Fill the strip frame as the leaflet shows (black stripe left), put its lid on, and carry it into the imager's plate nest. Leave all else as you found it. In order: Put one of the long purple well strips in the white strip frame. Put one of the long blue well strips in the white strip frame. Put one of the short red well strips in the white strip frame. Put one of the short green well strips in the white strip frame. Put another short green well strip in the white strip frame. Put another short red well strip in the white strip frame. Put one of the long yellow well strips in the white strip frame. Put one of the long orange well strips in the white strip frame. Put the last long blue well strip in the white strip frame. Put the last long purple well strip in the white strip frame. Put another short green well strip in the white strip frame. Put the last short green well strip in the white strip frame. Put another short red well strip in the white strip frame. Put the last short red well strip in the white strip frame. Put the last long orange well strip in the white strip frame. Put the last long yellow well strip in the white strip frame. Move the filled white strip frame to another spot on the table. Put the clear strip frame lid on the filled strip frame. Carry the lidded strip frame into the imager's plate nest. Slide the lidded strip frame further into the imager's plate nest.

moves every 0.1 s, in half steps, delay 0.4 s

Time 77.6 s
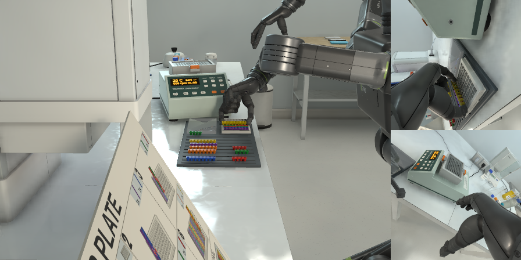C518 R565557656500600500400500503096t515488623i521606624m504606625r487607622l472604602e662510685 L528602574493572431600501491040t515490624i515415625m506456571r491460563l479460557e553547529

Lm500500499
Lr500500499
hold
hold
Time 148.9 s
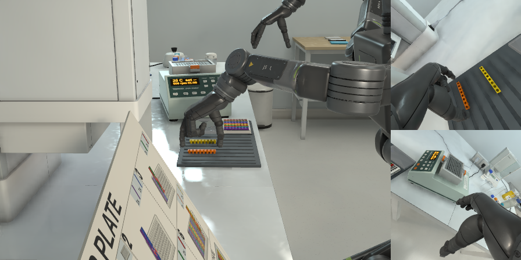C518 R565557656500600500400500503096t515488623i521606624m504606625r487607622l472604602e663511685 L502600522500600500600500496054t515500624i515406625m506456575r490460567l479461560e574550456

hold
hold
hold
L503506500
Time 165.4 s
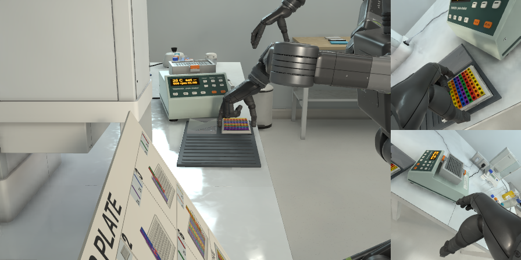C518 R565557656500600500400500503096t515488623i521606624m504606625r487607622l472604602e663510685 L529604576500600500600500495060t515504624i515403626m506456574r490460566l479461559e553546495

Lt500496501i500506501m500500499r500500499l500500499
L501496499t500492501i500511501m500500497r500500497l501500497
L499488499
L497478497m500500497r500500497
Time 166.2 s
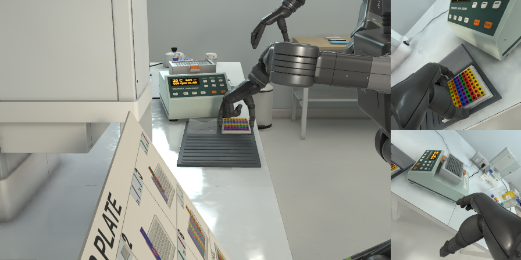C518 R565557656500600500400500503096t515488623i521606624m504606625r487607622l472604602e663510685 L529603576500600500600500495052t515498625i515406626m506456572r490460564l479461557e553546495

L444498426
L442500423m500500497r500499497l500499498
L440500422
L440500422m500500497
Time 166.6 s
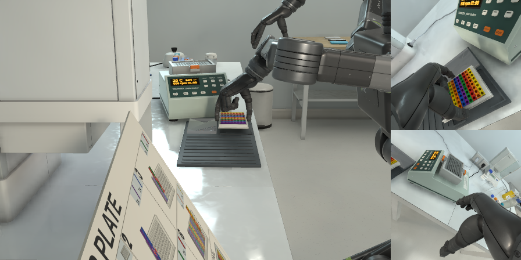C518 R565557657500600500400500503096t515488623i521606624m504606625r487607622l472604602e663510685 L525598572500600500600500495052t515498625i515406626m506456568r490460561l479461555e555544491

L442500423501498501500m500499498r500499499l500499499
L444500423e523506457
L447500426e519504465
L450500432r499499499l500499499e518504469
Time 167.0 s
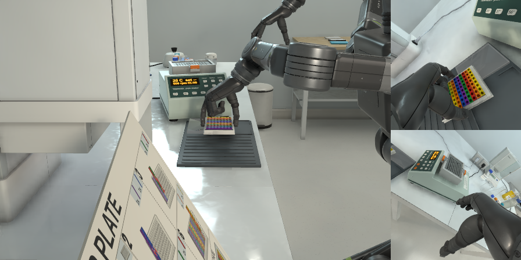C518 R565557656500600500400500503096t515488623i521606624m504606625r487607622l472604602e663510685 L514598558500600500600500495052t515498625i515406626m506456565r490459558l479460552e559545479

L463510449
L476520465
L491524484
L496516493
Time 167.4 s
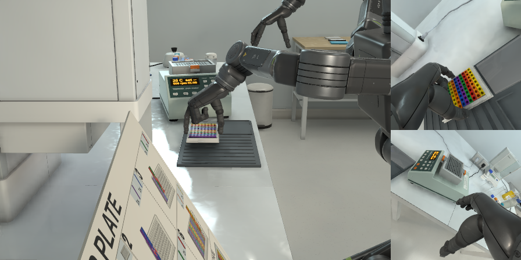C518 R565557656500600500400500503096t515488623i521606624m504606625r487607622l472604602e663510686 L503599543500600500600500496053t515498625i515406626m506455563r490458557l478459551e563547470

hold
hold
L503498500
hold
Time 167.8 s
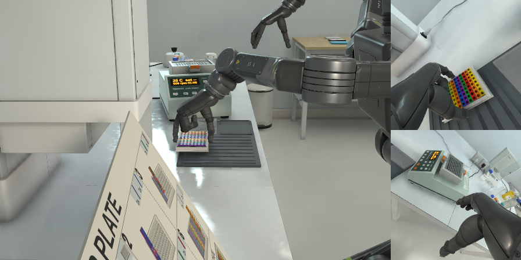C518 R565557656500600500400500503096t515488623i521606624m504606625r487607622l472604602e663510685 L497602536500600500600500496053t515498625i515406626m506455563r489458556l478458551e565549467

hold
hold
hold
L501498499t500496500i500504500
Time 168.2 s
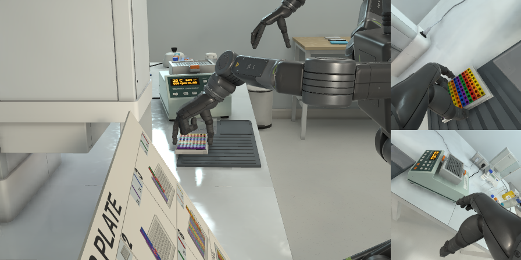C518 R565557656500600500400500503096t515488623i521606624m504606625r487607622l472604602e663510685 L497603536500600500600500496053t515498625i515406626m506455563r489458556l478458551e565550467

Lt501500500i500501500
Lt500501500i500499500
Lt500501500i500498500
Lt500502500i500498500
Lt500503500i500497500
Lt500504500m500500501
Lt500504500m500501505r500502503l500501501
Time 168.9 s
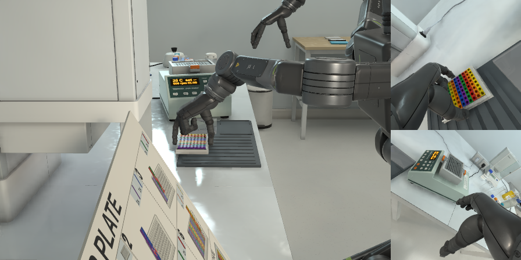C518 R565557656500600500400500503096t515488623i521606624m504606625r487607622l472604602e663510685 L497603536500600500600500496055t515499625i515405625m506455563r489458556l478458551e565550467

Li500499500m500500506r500502506l501502505
Lt500502500m500500506r500501505l501502504
L501494499m500500506r500500503l501501506
L501486499m500501505r500500502
L501474499l500501504
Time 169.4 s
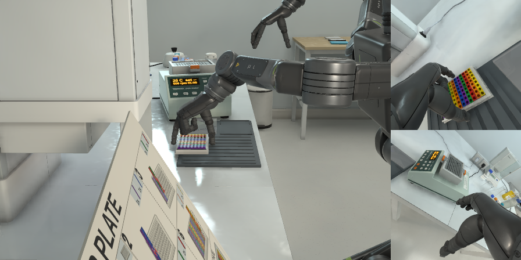C518 R565557656500600500400500503096t515488623i521606624m504606625r487607622l472604602e663510685 L497603536500600500600500496061t515505625i515401625m506456566r490459557l478459551e565550467

L501466499r500500502l500500502
L501468499500498500500m500500501r500500502
Lr500500502l501500501
Lr500500502
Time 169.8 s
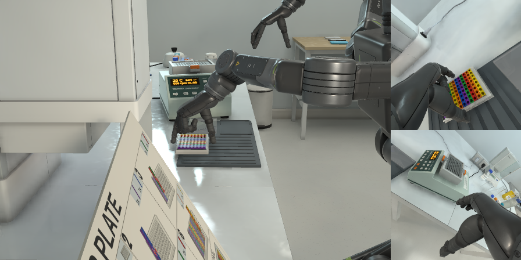C518 R565557656500600500400500503096t515488623i521606624m504606625r487607622l472604602e663510685 L497602536500600500600500496063t515506625i515400625m506456573r490460562l478460558e565549467

hold
hold
Lt500501500i500498500m500500501
Lt500508498i502490496m499496512r500499504l500500501
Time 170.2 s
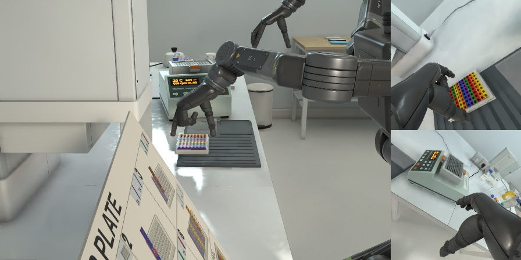C518 R565557656500600500400500503096t515488623i521606624m504606625r487607622l472604602e663510685 L497597536500600500600500497063t515506625i515400625m506457574r490460565l479461560e565547467

Lt500518492i504480489m498473534r499493527l500500515
Lt502525486i505476486m498435538r495455548l497480540
Lt500522485i504480486m499421521r494426539l492438539
Lt499513489i503489491m500442501r498425515l490416509
Lt499505495i501494495r501450492l493434485
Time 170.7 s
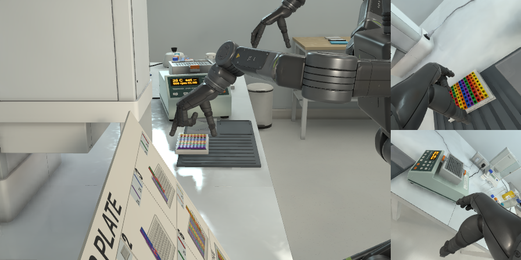C518 R565557656500600500400500503096t515488623i521606624m504606625r487607622l472604602e663510685 L497597536500600500600500497070t515510624i516396624m506455582r490459568l479461561e565547467

Lt500502497i501497497m500490495r504482493l498470480
Lr502489494l500491491
L503498503500508500500t500496504i500506505m500502503r501501503l502503503
L504498510500522500500i500506505m500503504r500502503
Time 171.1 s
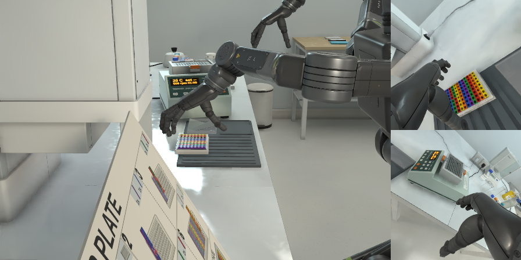C518 R565557656500600500400500503096t515488623i521606624m504606625r487607622l472604602e663510685 L497597536500600500600500497096t515535608i521372609m504377611r485385613l470392599e565547467

L506498519500534500500i500506505m500504504r500505504l501503503
L509498527500538500500t500496503i500501501l501502502e500498500
L512498536500540500500t500496502i500503502m500501500
L514496541500540500500t500499500i500501501m500502502l500499500
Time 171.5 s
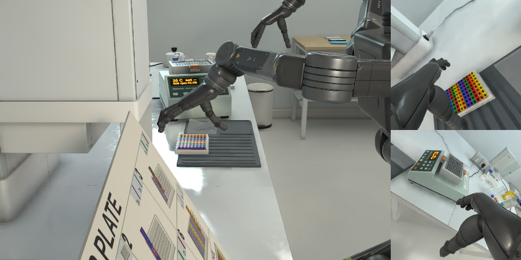C518 R565557656500600500400500503096t515488623i521606624m504606625r487607622l472604602e663510685 L497597536500600500600500493096t515534609i521373610m504373610r487373608l470378587e565547467

L514496544500540500500t500499500i500502502m500501501l500500501
L514498544500538500500t500495503i500504502m500503501
L514498544501538501500t500500501i500501500m500501500
L514498544503538500500t500498502i500502501m500502501
